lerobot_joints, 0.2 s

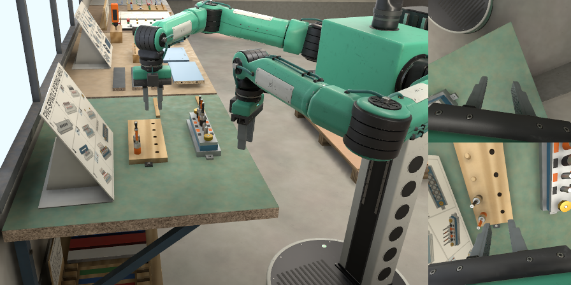R joints 100 44 -98 87 -83 90 -33, 655 -278 168, -1 0 -100, -97 24 1, 29. L joints 94 25 -87 109 95 -93 -145, 502 36 167, 0 0 -100, 76 65 1, 42. Torso joints 620. Base. Camera 1015 911 675, -39 -80 -46, -91 42 4
{"right_j1.pos": 100.0, "right_j2.pos": 43.9, "right_j3.pos": -97.8, "right_j4.pos": 87.2, "right_j5.pos": -82.6, "right_j6.pos": 90.0, "right_j7.pos": -33.5, "right_grip.pos": 26, "left_j1.pos": 94.2, "left_j2.pos": 25.1, "left_j3.pos": -87.5, "left_j4.pos": 109.2, "left_j5.pos": 94.5, "left_j6.pos": -93.0, "left_j7.pos": -145.2, "left_grip.pos": 38, "t1.pos": 620.1, "forward.pos": 0.0, "left.pos": 0.0, "turn_left.pos": 0.0}

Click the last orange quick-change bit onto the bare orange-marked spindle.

{"right_j1.pos": 97.4, "right_j2.pos": 38.4, "right_j3.pos": -97.8, "right_j4.pos": 77.6, "right_j5.pos": -83.9, "right_j6.pos": 88.3, "right_j7.pos": -37.5, "right_grip.pos": 26, "left_j1.pos": 94.2, "left_j2.pos": 25.1, "left_j3.pos": -87.4, "left_j4.pos": 109.3, "left_j5.pos": 94.5, "left_j6.pos": -93.0, "left_j7.pos": -145.2, "left_grip.pos": 38, "t1.pos": 620.1, "forward.pos": 0.0, "left.pos": 0.0, "turn_left.pos": 0.0}
